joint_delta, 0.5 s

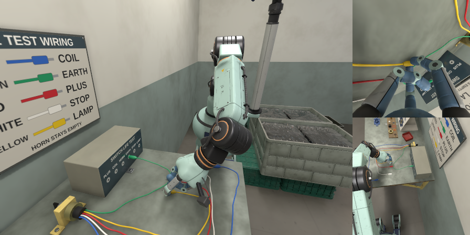R joints -3 43 74 -45 62 117, 588 -120 813, 2 -62 -79, 1 -79 62, 16, tips 0 28 102, 10 0 144, -10 1 144. Torso joints 156. Base. Camera 959 5 1204, -89 -24 -38, -26 97 -2

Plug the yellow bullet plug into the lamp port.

R524418597498478494486t500500500i484497491m516497491 B500500500
